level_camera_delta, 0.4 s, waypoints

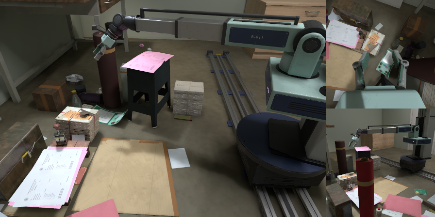R -364 436 1156, -66 74 -15, -31 -8 95, 62. Base. Camera 958, 1 56 83, 100 -2 0

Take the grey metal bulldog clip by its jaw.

R427629422509449500500
